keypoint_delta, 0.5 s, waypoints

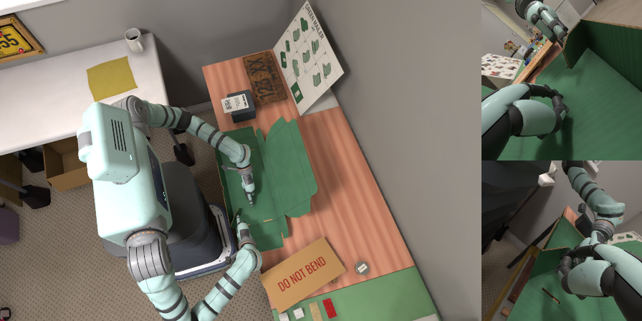R -60 1308 254, -3 97 24, -12 -25 96, 0, tips 28 65 79, 24 92 102, 4 34 54. L -31 1343 411, 6 98 -17, -37 18 91, 0, tips 28 -65 80, 25 -92 102, 4 -34 54. Base. Camera 2202, -5 92 39, 100 5 0

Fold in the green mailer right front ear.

R514479488t500500501i500500500m500500500 L499509498497501510497503509t500500500i500523504m500500500 B500500500
